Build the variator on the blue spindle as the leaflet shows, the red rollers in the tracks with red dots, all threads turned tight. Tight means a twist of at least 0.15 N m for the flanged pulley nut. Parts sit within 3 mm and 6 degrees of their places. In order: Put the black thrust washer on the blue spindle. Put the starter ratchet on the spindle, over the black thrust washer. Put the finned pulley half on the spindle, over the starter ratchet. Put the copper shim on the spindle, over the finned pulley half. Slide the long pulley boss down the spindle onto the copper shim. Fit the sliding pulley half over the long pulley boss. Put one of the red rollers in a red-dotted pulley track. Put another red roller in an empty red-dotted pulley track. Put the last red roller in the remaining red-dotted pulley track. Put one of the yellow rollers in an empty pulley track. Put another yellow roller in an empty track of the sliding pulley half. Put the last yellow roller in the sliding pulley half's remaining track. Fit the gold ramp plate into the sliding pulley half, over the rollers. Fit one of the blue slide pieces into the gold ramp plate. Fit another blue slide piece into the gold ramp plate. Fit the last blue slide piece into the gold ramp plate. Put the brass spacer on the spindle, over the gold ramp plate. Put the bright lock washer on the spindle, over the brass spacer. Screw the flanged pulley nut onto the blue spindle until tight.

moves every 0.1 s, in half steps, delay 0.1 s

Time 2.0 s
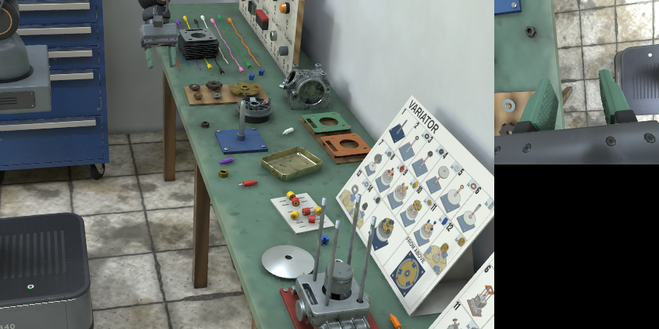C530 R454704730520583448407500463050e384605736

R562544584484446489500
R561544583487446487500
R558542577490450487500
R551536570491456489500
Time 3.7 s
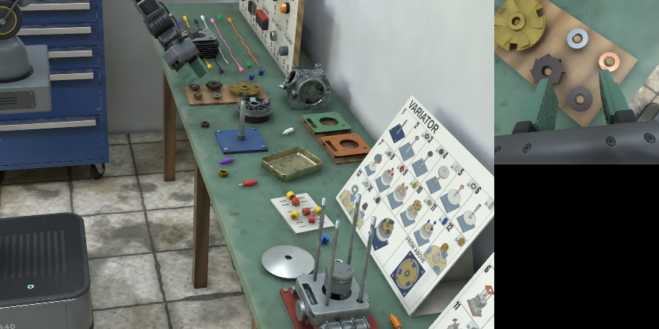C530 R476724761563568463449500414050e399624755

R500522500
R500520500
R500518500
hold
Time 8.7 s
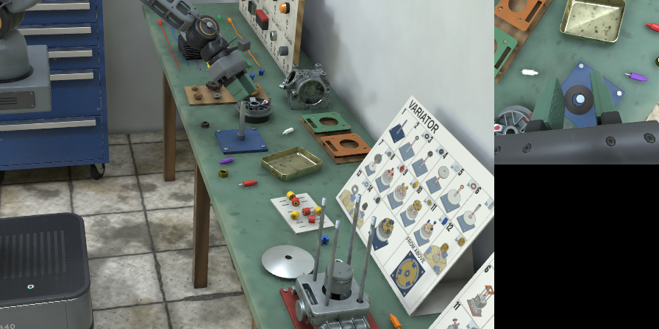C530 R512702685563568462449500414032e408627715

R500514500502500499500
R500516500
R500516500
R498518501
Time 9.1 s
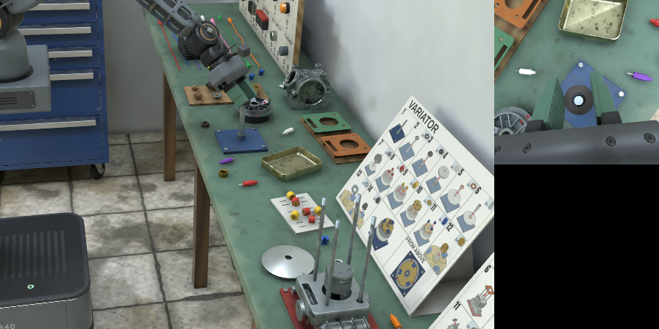C530 R513705685563568463449500414032e409629715

R498528501
R500542500
R500546500
R500550500
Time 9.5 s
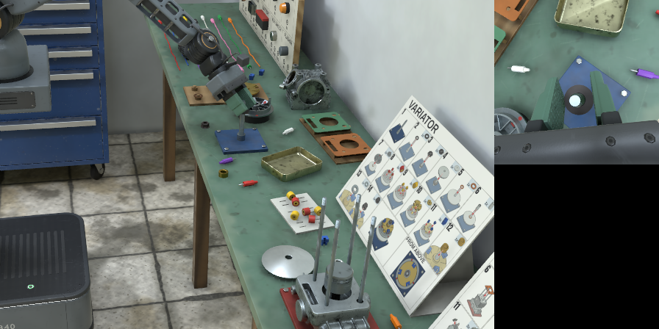C530 R512712685563568463449500414032e411632714

R500552500
R498550501
R498546501
R500540500
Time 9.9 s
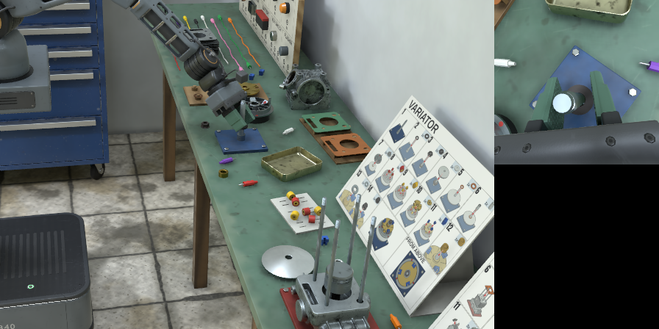C530 R512723685563568463449500414032e414638714

R498522501
hold
hold
R500500500501500502510
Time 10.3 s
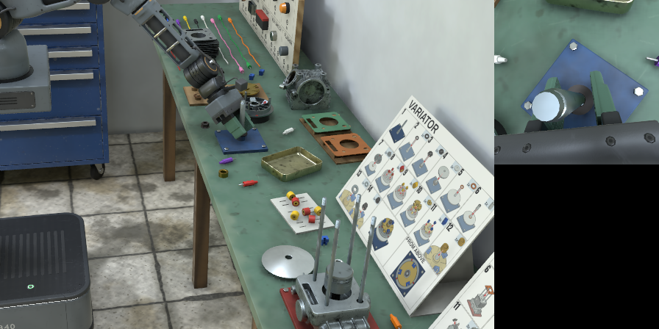C530 R513728685563568463449500414032e416642714

hold
hold
hold
hold
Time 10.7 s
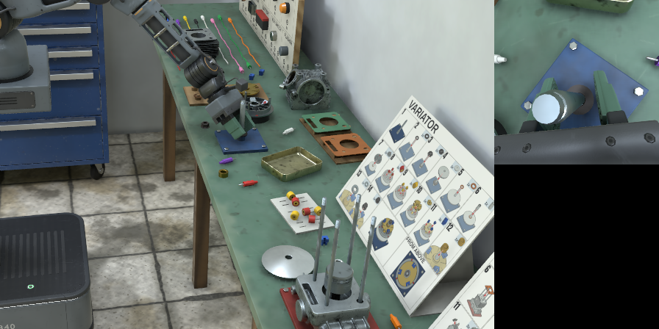C530 R513728685563569463449500414042e416642713

hold
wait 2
R486482508
R472464516
R461448525
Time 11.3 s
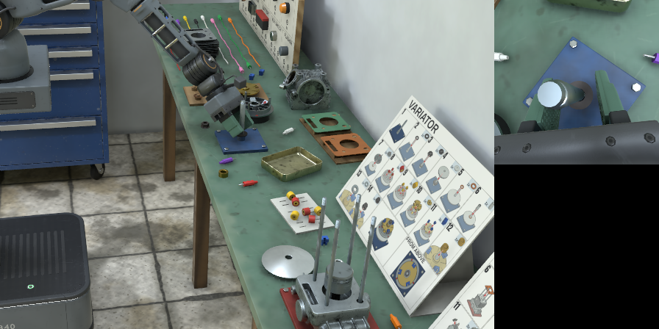C530 R511725686563568463449501414042e415640714

R458446534
R464462561498496501500
R473484588498494501522
R480500603500494500500
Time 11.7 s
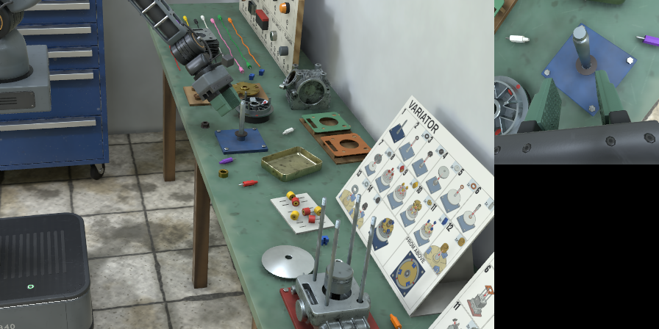C530 R502716697564568464450500413042e408627719

R483504608500492500500
R485506607500492500500
R485506607500492500500
R485506607501492502500
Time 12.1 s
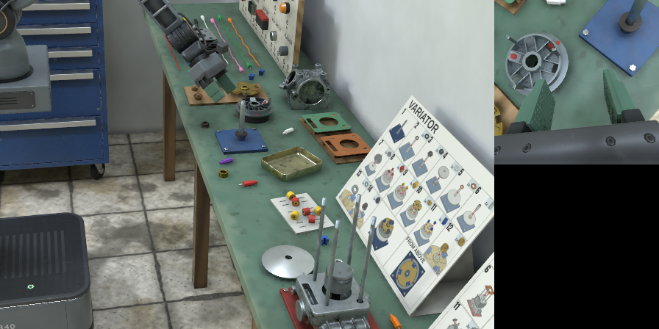C530 R498716721566568467455500411063e406624730

R485506607501492502500
R486506609500492500500
R485506607500492500500
R486504601500494500500
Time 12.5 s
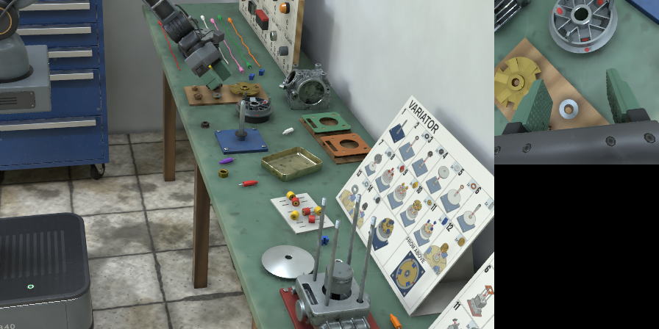C530 R494718745567568471461500408064e404624741

R489504591500494500500
R490504569500494500500
R493502546500496500500
R497500523
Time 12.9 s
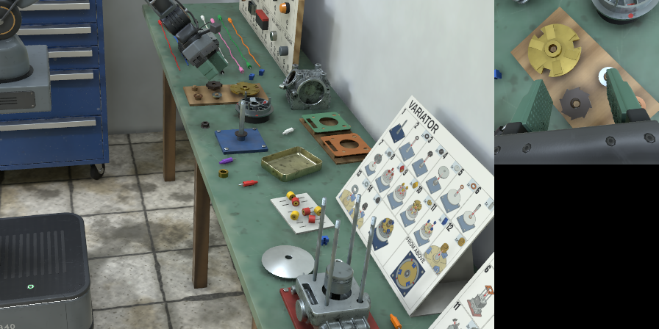C530 R491719763568568474465500406064e403626750

hold
hold
hold
R500514500
R500528500
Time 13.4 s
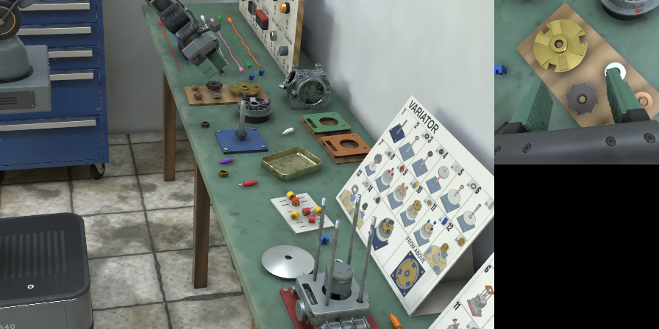C530 R491719764569568474465500406064e402626752

R500530500
R500526500
R500524500
R500522500
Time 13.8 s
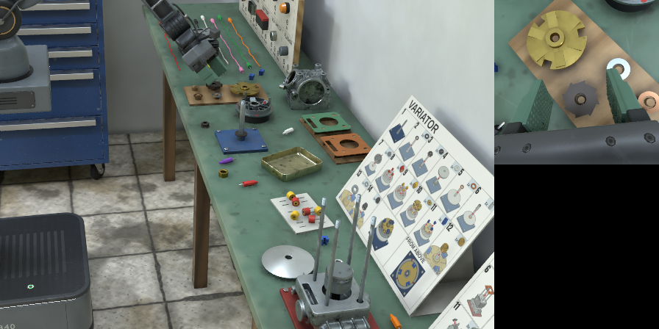C530 R491725764568568474465500406064e404630753

R500518500
R499518498
hold
hold
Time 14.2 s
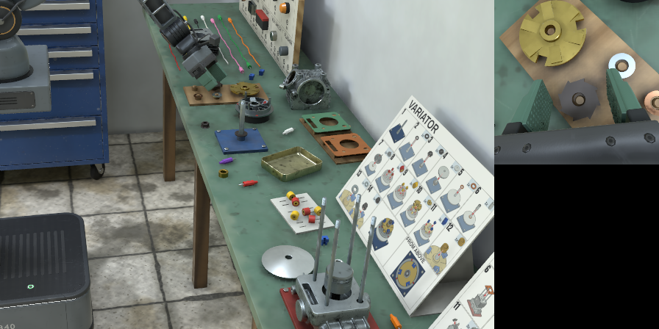C530 R491729764569568474465500406064e406633754

R500500500
R500500500500500500460
R500500500500500500460
R500500500500500500460
hold
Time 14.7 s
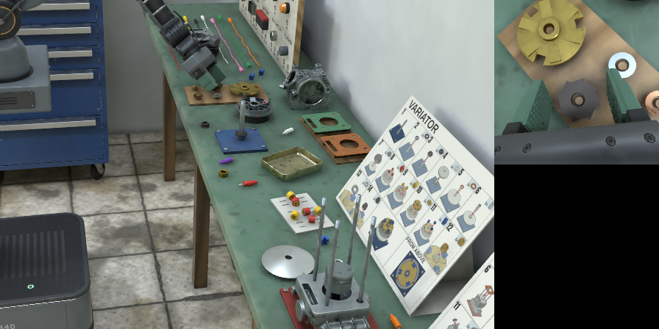C530 R491729764569568474465500406064e406633754

R500500500500500500460
R500500500500500500460
R500500500500500500490
R500500500500500500490
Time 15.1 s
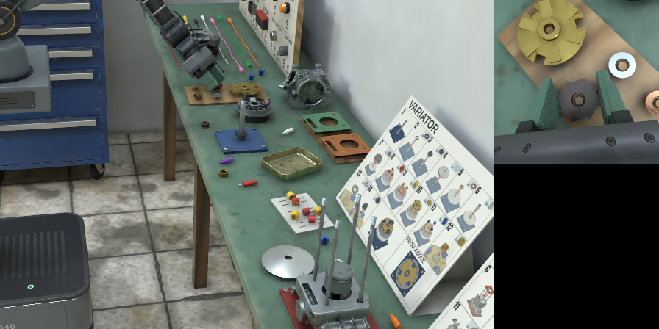C530 R491729764569568474465500406045e406633754

R500500500500500500490
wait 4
R500480500
R501460497500502500500
R504444484500506500500
R508438467500510500500
